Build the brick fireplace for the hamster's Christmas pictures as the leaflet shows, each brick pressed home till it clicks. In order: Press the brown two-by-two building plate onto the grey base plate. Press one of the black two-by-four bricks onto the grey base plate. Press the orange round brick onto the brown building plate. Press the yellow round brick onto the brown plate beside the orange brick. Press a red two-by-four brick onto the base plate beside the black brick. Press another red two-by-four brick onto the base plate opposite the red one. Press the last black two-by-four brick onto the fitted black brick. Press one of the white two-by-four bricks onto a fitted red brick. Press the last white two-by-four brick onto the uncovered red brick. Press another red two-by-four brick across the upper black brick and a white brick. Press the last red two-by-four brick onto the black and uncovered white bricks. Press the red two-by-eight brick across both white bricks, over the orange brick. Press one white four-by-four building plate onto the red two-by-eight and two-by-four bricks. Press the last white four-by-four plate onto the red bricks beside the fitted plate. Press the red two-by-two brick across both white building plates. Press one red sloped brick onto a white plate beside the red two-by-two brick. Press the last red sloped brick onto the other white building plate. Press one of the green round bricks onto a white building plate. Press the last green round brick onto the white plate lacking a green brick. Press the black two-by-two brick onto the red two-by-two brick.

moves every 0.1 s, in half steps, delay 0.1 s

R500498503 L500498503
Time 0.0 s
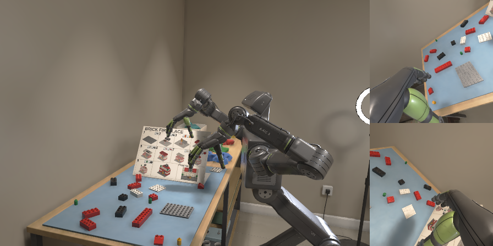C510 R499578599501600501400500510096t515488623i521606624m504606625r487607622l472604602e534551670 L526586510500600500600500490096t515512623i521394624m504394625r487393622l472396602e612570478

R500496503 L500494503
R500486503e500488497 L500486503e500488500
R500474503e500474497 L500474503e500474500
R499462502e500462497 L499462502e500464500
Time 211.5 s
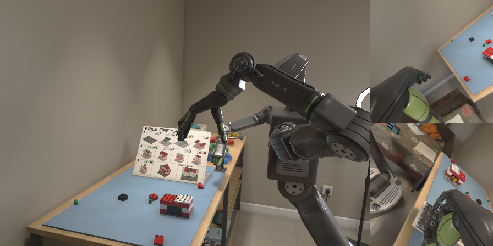C510 R552627616500600501467501406030t516516608i516578609m506544564r490542557l478541552e628557657 L517545446500600500596500472096t515512623i521394624m504394625r487393622l472396602e595530398

R432498415499496502500
R432500418
R432498421499498502500
R434498419500496500500
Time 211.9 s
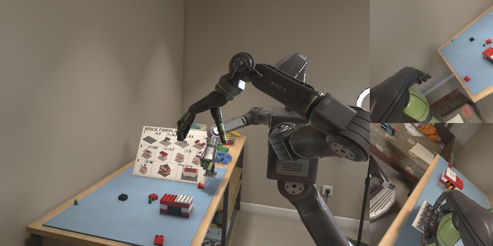C510 R537627598500600500469500405030t516516608i516578609m506544564r490542558l478541552e607559657 L517545446500600500596500472096t515512623i521394624m504394625r487393622l472396602e595530398

R432498418e397502469
R432498418500498503500
R434498419500498503500
R435498420499496502500
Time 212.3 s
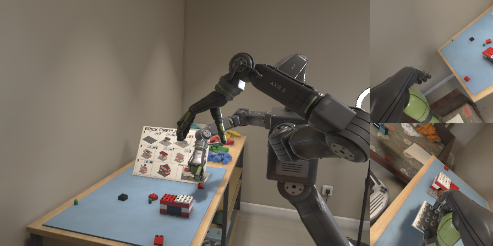C510 R522627579500600500472500404030t516516608i516578609m506544564r490542558l478541552e585561650 L517545446500600500596500472096t515512623i521394624m504394625r487393622l472396602e595530398

R434498419
R434498419499498502500e417506434
R434498419500496503500e421498429
R435498420
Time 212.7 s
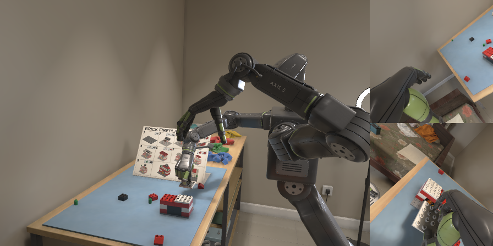C510 R507627561500600500474500403030t516516608i516578609m506544564r490542557l478541552e566563638 L517545446500600500596500472096t515512623i521394624m504394625r487393622l472396602e595530398

R437498421500498500500
R437496424500496500500
R449500438
R467506457
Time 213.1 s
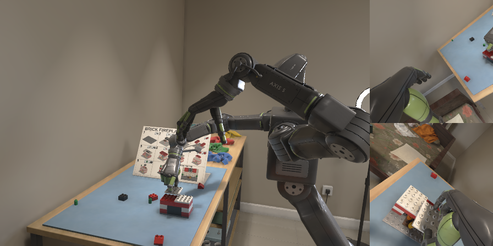C510 R493627544501600500477501403030t516516608i516578609m506544564r490542557l478541552e552565620 L517545446500600500596500472096t515512623i521394624m504394625r487393622l472396602e595530398

R484508478
R495502494
hold
R502498501499500502500
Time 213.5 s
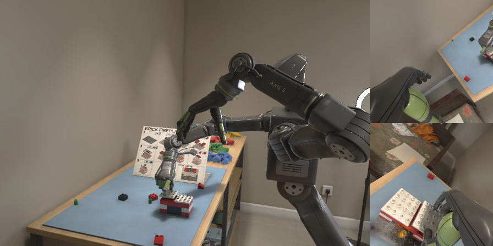C510 R489629540500600501477501403030t516516608i516578609m506544564r490542557l478541552e548567612 L517545446500600500596500472096t515512623i521394624m504394625r487393622l472396602e595530398

hold
hold
hold
R503496502
R505496504
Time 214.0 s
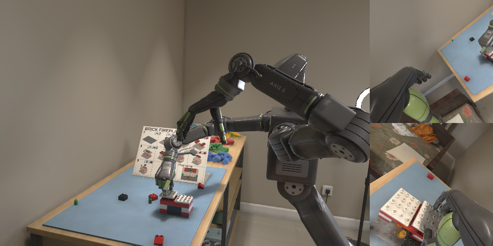C510 R489629539500600500477500403030t516516608i516578609m506544564r490542557l478541552e548567612 L517545446500600500596500472096t515512623i521394624m504394625r487393622l472396602e595530398

hold
hold
hold
R503504502
R503510502
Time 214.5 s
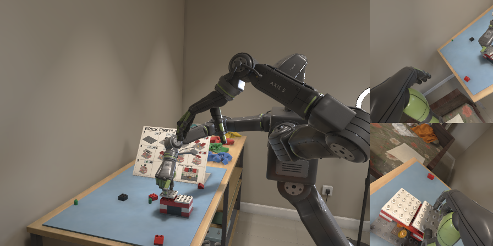C510 R490629540500600500477500403030t516516608i516578609m506544564r490542557l478541552e548567613 L517545446500600500596500472096t515512623i521394624m504394625r487393622l472396602e595530398

R503512502
R506510502e498496499
R507508500e500494500
R504504501e500502497
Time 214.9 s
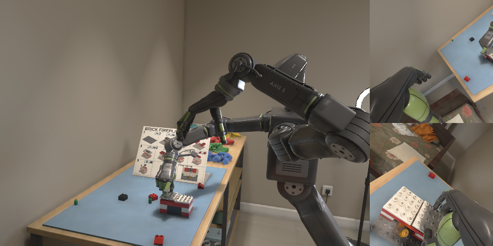C510 R490631540500600500477500403030t516516608i516578609m506544564r490542557l478541552e548567613 L517545446500600500596500472096t515512623i521394624m504394625r487393622l472396602e595530398

hold
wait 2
R502500501
R502498501500502500500
R502500501
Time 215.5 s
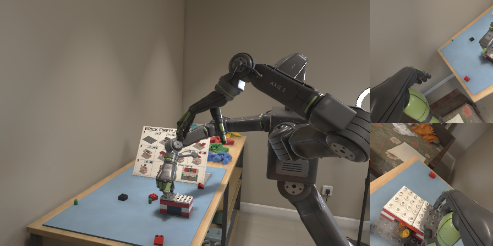C510 R490632540500600500477500403030t516516608i516578608m506544564r490542557l478541552e548567613 L517545446500600500596500472096t515512623i521394624m504394625r487393622l472396602e595530398

R502504501
R503512502
R506524505503500500500
R507532508
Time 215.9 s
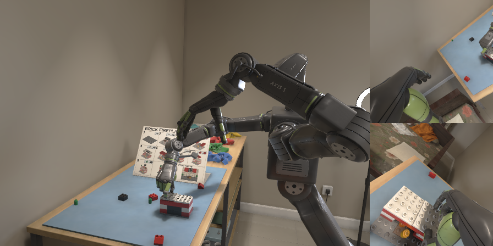C510 R490632540499600500476500403030t516516607i516578608m506544564r490542557l478541552e548568613 L517545446500600500596500472096t515512623i521394624m504394625r487393622l472396602e595530398

R507540508
R508548509
R510554510505498496500
R510552510510498493500
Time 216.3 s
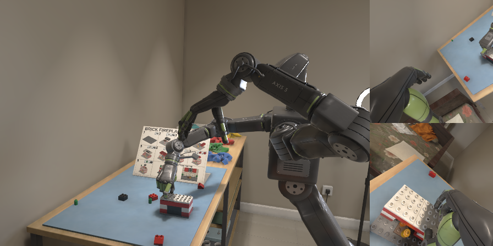C510 R490633540498600500475499403030t515517607i516579606m506544564r490542557l478541552e549569613 L518545446500600500596500472096t515512623i521394624m504394625r487393622l472396602e595530398

R508550509516498492500
R508548509516498492500
R509548512515498494500
hold
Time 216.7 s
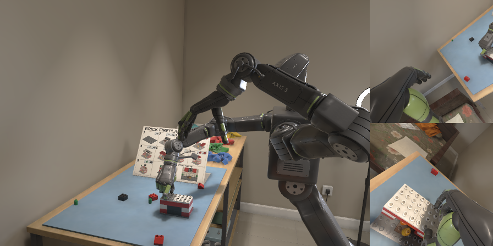C510 R490634540500600507476507403031t516516607i516578604m506544564r490542557l478541552e547567610 L518545445500600500596500472096t515512623i521394624m504394625r487393622l472396602e595530398

hold
R510530510
R507516508t500503500i500497503r500501500
R505502504t500501500i500499501r500501500
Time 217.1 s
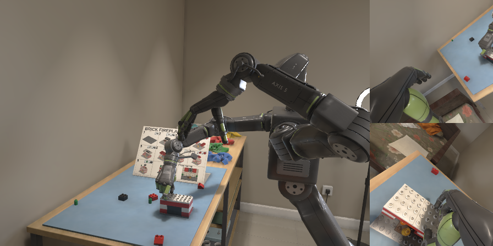C510 R490633540501600508476508403031t516516608i516578604m506544564r490542557l478541552e547566610 L517545446500600500596500472096t515512623i521394624m504394625r487393622l472396602e595530398

R504490501t500499501i500501502r500499500e490484487
R503486500t499497504i499503505r500499500e493480492
R503484500503500500500
R504482501i499502504m500499504r500500502l500499502
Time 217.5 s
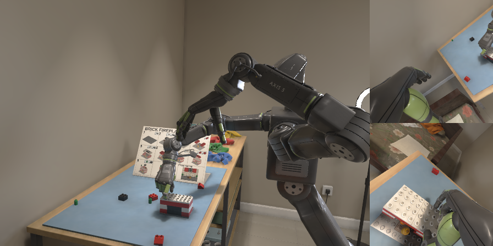C510 R490632540502599511476511403034t515514610i516580608m506544564r490541558l478541553e546564609 L517545446500600500596500472096t515512623i521394624m504394625r487393622l472396602e595530398

R503480500i500501503m500499505
R502486501t500499500m500500506r500499506l501498503
Rm500500505l501498503
Ri500500501m500500504r500500504l501499503
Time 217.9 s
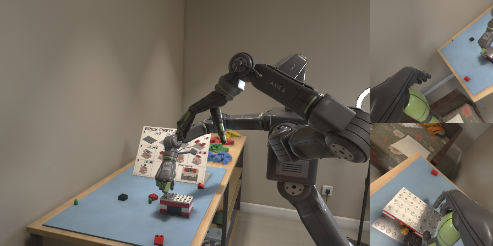C510 R490629540503599511476511403035t515512612i515582612m506544570r490540562l478539555e546562609 L517545446500600500596500472096t515512623i521394624m504394625r487393622l472396602e595530398

Rm500500503r500500502
R502496504t501505495i501495496r500500502l500500503
R500486507500502500500i501495495l500500502
R494478511500506500500t501504496i501496496
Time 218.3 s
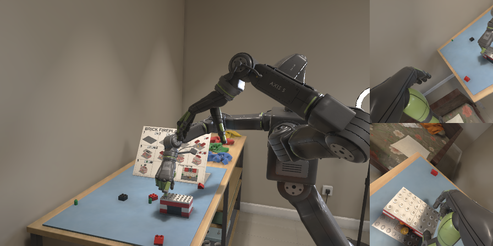C510 R490629540503599511476511404031t516515609i516579610m506544574r490540565l479539559e546562609 L517545446500600500596500472096t515512623i521394624m504394625r487393622l472396602e595530398

R491482516499518502500t500500499i499501500
R490492520499530502500t500504499i500497499m500500499r500500499l500501499
R490498523499534502500t500502500i500498500m500500501r500500501l500501500
R489498521497536500500i500497499m499500500r500501500
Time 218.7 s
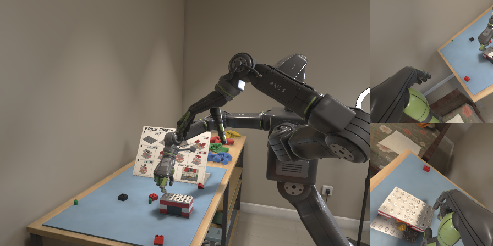C510 R488626544504599510461511409026t516518607i516576608m506544574r490540565l478539559e547559612 L517545446500600500596500472096t515512623i521394624m504394625r487393622l472396602e595530398

R489500521497536500500i500499500m500500501r500500501l501500501e503478510
R487500523499536502500e506478512
R487498523500536503500e502478507
R489502521499538502500i500501500
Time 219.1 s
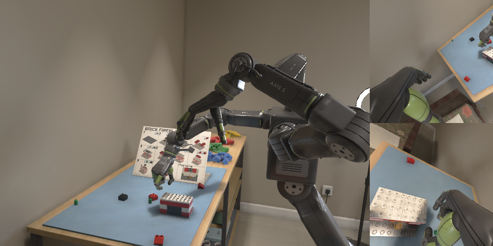C510 R485626548506600507438509422025t516519607i516574607m506544574r490540566l479539560e548556615 L517545446500600500596500472096t515512623i521394624m504394625r487393622l472396602e595530398

R489498521498538503500
R487500523498536503500
R487498523499536502500
R487500523499538502500
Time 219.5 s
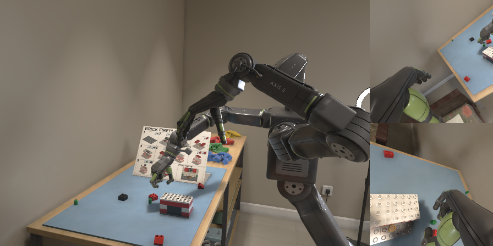C510 R482626553506600504419507442025t516519607i516575607m506544575r490540566l479539560e549552617 L517545446500600500596500472096t515512623i521394624m504394625r487393622l472396602e595530398

R489500521500536503500
R489500521500536503500e496488492
R489500521499538502500
R489502521499538502500
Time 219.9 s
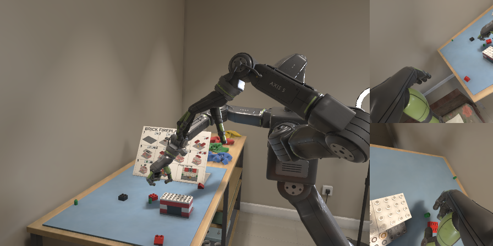C510 R479627557506600503407506463026t516519607i516575607m506544575r490540566l479539560e549550616 L517545446500600500596500472096t515512623i521394624m504394625r487393622l472396602e595530398

R489502521499538504500
R490506523500536503500
R490506520500536503500
R490506520500536503500
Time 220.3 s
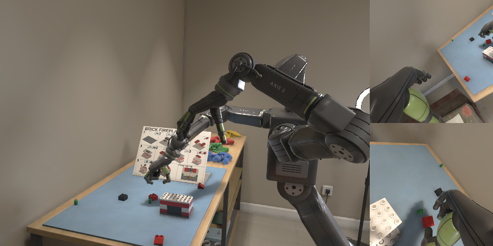C510 R476628562505600501400505493026t516519607i516575607m506544575r490540566l479539560e548550615 L517545446500600500596500472096t515512623i521394624m504394625r487393622l472396602e595530398

R491510518500536503500
R491512518500536503500e489506479
R491512518500536503500
R492514517500536503500
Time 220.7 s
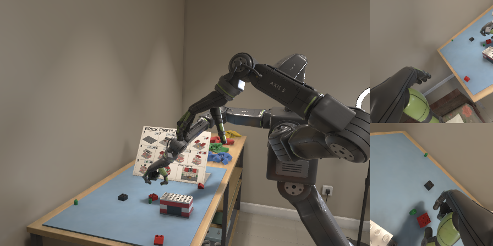C510 R473631565503600499402503521026t516519607i516575607m506544575r490540566l479539560e547552612 L517545446500600500596500472096t515512623i521394624m504394625r487393622l472396602e595530398

R496520515502538501500
R496516512502538501500
R495518514500536503500
R493518512500534503500
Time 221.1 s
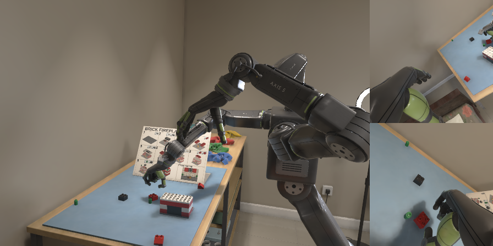C510 R471635568502600499412502547026t516519607i516575607m506544575r490540566l479539560e544556607 L517545446500600500596500472096t515512623i521394624m504394625r487393622l472396602e595530398

R494518511502534501500e491516466
R497516510502532501500e490516464
R500516507502524501500e493518472
R502514504502516501500e496516479
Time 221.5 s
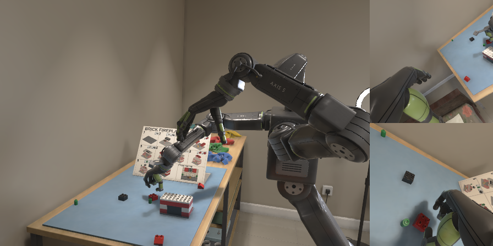C510 R470640571501600500426501567026t516519607i516575607m506544575r490540566l479539560e543560601 L517545446500600500596500472096t515512623i521394624m504394625r487393622l472396602e595530398

R502508501e498508486
R503502500
hold
hold
R503514500499498502500
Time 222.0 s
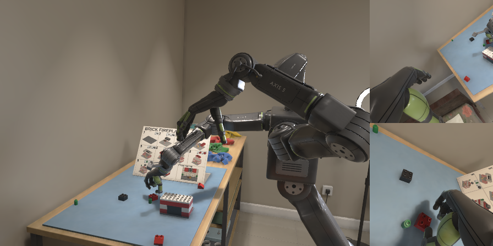C510 R470641571500600500429500571026t516519607i516575607m506544575r490540566l479539560e542562598 L517545446500600500596500472096t515512623i521394624m504394625r487393622l472396602e595530398

R505528496
R507534498
R503526500
R503514500
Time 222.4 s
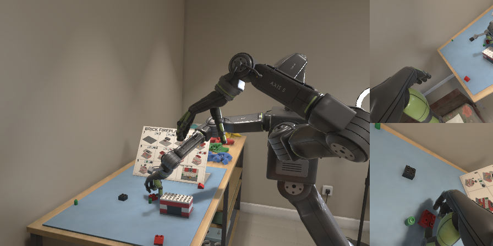C510 R470647570500600500429500570026t516519607i516575607m506544575r490540566l479539560e542565597 L517545446500600500596500472096t515512623i521394624m504394625r487393622l472396602e595530398

R502502501
hold
Rt501505499i501495500
hold
Ri500495500
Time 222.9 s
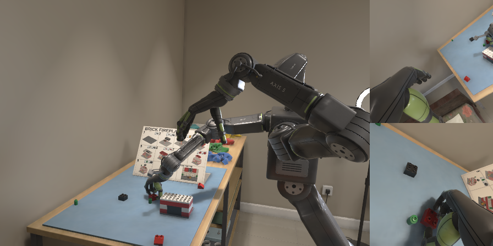C510 R470649570500600500429500570025t516519607i516575607m506544575r490540566l479539560e542567597 L517545446500600500596500472096t515512623i521394624m504394625r487393622l472396602e595530398

Rt500501500i500495500
Ri500495500
Rt500502500i500495500
Rt500501500i500499500m500500499r500500499
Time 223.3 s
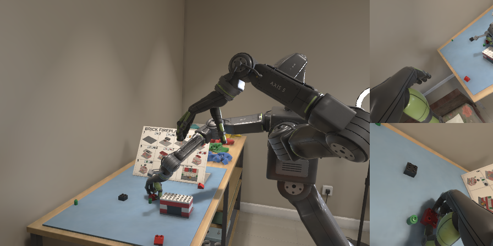C510 R470649570500600500429500570018t517523606i517568608m506544575r490540566l479539560e542567597 L517545446500600500596500472096t515512623i521394624m504394625r487393622l472396602e595530398

Rt500503499i500498498m500500497r500500497l500500498
Rt500505498i501496497
Rm500500497r500500497l500500497
Rt500506498i501493498m500500497r500500497
Rm500500497r500500497l501501498
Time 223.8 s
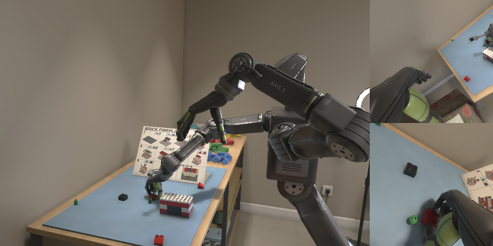C510 R470649570500600500429500570016t517525606i517568607m506544572r490540564l479539558e542567597 L517545446500600500596500472096t515512623i521394624m504394625r487393622l472396602e595530398

Rm500500497r500500497l501501498
Rm500500497r500500497l501501498
Rm500500497l500500498
R503494500500498500500m500500497r500501497l500500498
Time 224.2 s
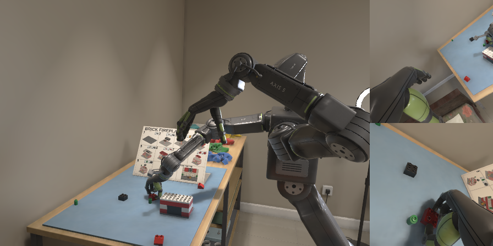C510 R470649570500600500429500570015t517525606i517568608m506544568r490540560l479540555e542567597 L517545446500600500596500472096t515512623i521394624m504394625r487393622l472396602e595530398

R503478500500496500500
R502458501500494500500m500501498l500501498
R502430504500488500500e499450524
R507412498500480500500m500501498r499501499e505438536
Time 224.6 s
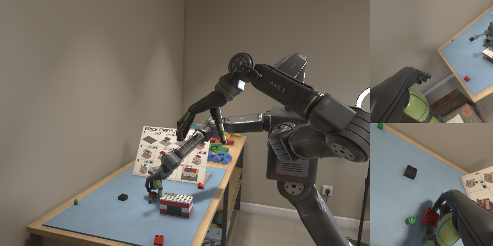C510 R470644570500600500427500568016t517525606i517568608m506544564r490541557l479541552e542564599 L517545446500600500596500472096t515512623i521394624m504394625r487393622l472396602e595530398

R521416476500476500500e505440529
R540436450498474499500e503454515
R555462431500474500500t501505498r500502499e502468504
R561486423500474500500e497480490
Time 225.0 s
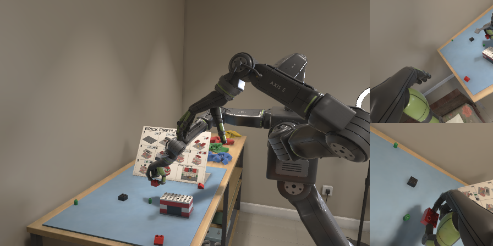C510 R474628564500600500416500555016t517525606i517568608m506545563r490542557l478541552e544551605 L517545446500600500596500472096t515512623i521394624m504394625r487393622l472396602e595530398

R564496420500476500500
R565498419498476499500
R564498420498476499500
R559498429500478500500
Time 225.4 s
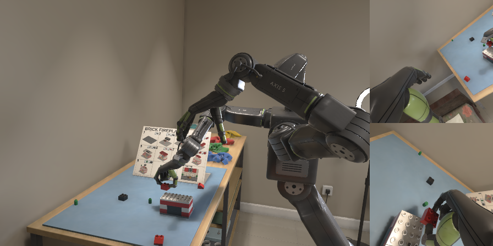C510 R488626547500600500408500538016t518525606i517568608m506545563r490543556l478541551e543549602 L517545446500600500596500472096t515512623i521394624m504394625r487393622l472396602e595530398

R544502448500482500500e494498475
R527508468500488500500e494500478
R513506487
R504500498
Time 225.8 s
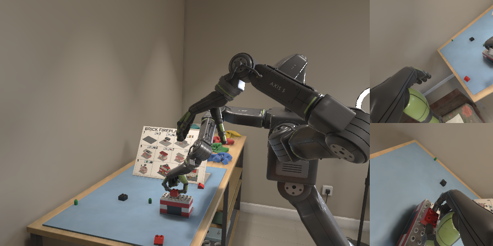C510 R497627535500600500403500526016t518525606i517568608m506545563r490543556l478541551e541549597 L517545446500600500596500472096t515512623i521394624m504394625r487393622l472396602e595530398

R503500502498500499500
hold
R502500501
R502506501500496500500
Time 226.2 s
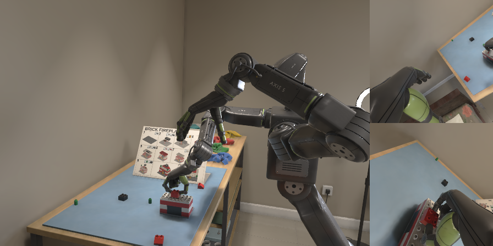C510 R498628535500600500403500525016t518525606i517568608m506545563r490543556l478541551e541549597 L517545446500600500596500472096t515512623i521394624m504394625r487393622l472396602e595530398

R503512502500494500500
R503512502500496500500
R503508502
hold
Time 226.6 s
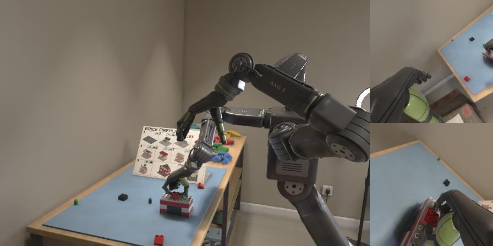C510 R498630535500600500403500522016t518525606i517568608m506545563r490543556l478541551e541550598 L517545446500600500596500472096t515512623i521394624m504394625r487393622l472396602e595530398

hold
R504512501t500509497i502489496m500500501
R506522502t500514494i503484493
R509526502
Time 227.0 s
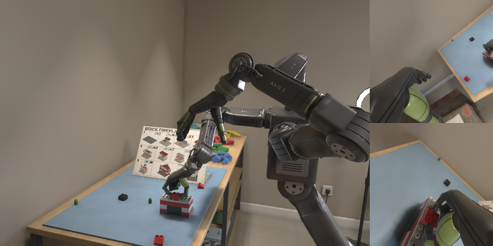C510 R498630535500600500402500522016t518525606i517568608m506545563r490543556l478541551e541551598 L517545446500600500596500472096t515512623i521394624m504394625r487393622l472396602e595530398

R509526502
R509522502t501514495m500500499
hold
hold
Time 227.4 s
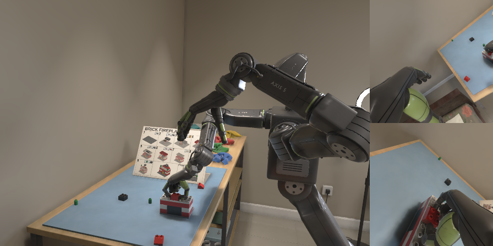C510 R498633534499600500403499522016t517526605i517569607m506545563r490543556l478541551e541553597 L517545446500600500596500472096t515512623i521394624m504394625r487393622l472396602e595530398

R506514502t501510497i502487495
R503506502t500504499i501495499
R503500502t500499500i500501500
R503496502t500496500i500503500
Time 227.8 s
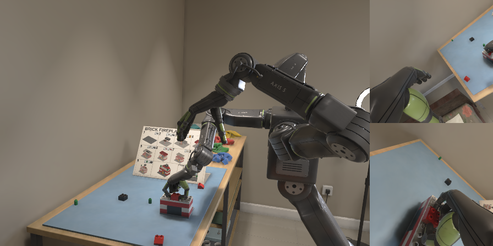C510 R498633535500600500402500522016t518526605i517569607m506545562r490543556l478541551e541553597 L517545446500600500596500472096t515512623i521394624m504394625r487393622l472396602e595530398

R502494501t499495500i499504500e499490494
R502490501t499497500
R502486501m500499503r500499502l500499502
R500482503t500499501i500501500m500499506r500500504l500499504
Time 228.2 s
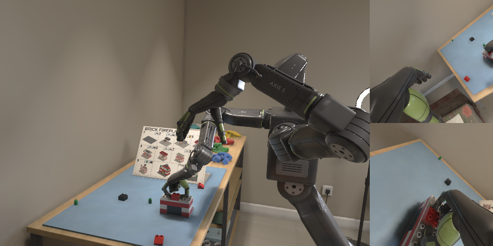C510 R498632534500600500402500522022t517522605i517573607m506545563r490543556l478541551e541551597 L517545446500600500596500472096t515512623i521394624m504394625r487393622l472396602e595530398

R502474504m500500507r500499504l500499503
R506464509499506502500m500500506l501499505
R512464527500518503500t500499501m500500505r500497504
R520470546502528504500m500499504r500498504l501499504
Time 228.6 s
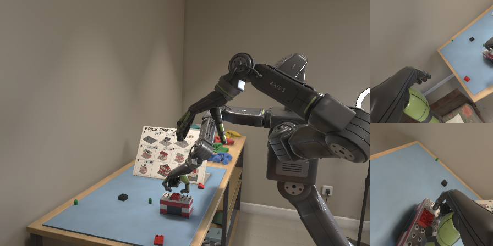C510 R498626536500600499403500526023t517521606i517573607m506544571r490542561l479540557e542548599 L517545446500600500596500472096t515512623i521394624m504394625r487393622l472396602e595530398

R526480558502534507500r500499504l500500502e507484518
R530492563502534507500r500500502l500500501
R529496565504534505500m500500501r500500502
R527500563504536505500
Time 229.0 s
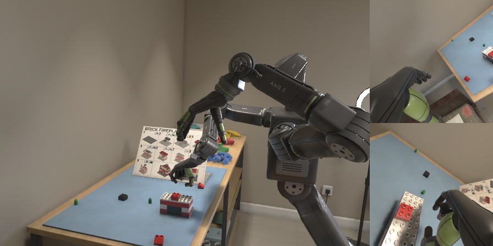C510 R503623549495600502413495549023t517520607i517573607m506543574r490540565l479539559e544545604 L517545446500600500596500472096t515512623i521394624m504394625r487393622l472396602e595530398

R527502563504536505500e507502518
R527504563505536504500
R527506563505536504500
R530510563505536504500
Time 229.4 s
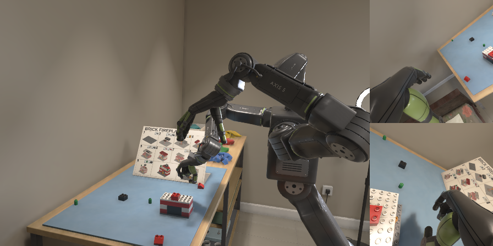C510 R509623562493600506429491570023t517520607i517573607m506543574r490540566l479539559e546546609 L517545446500600500596500472096t515512623i521394624m504394625r487393622l472396602e595530398

R527514563505536504500e508516519
R525518562505534504500e508516516
R525520559506534502500e508518519
R525520559506536502500e508520516
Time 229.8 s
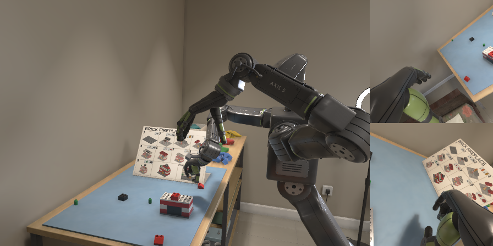C510 R514627576493599511450486586023t517520607i517573607m506543574r490540566l479539559e548549614 L517545446500600500596500472096t515512623i521394624m504394625r487393622l472396602e595530398

R527522561506536502500e509520517
R527522561506536502500
R525520559506536502500
R524520561507536500500
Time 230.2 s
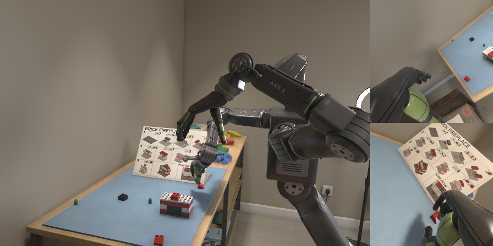C510 R519632589495598518476482595023t517520607i517573607m506543574r490540566l479539559e550554619 L517545446500600500596500472096t515512623i521394624m504394625r487393622l472396602e595530398

R525522559507534500500
R525522559507534500500e516516522
R523520558506534499500e514512518
R522520554504532501500
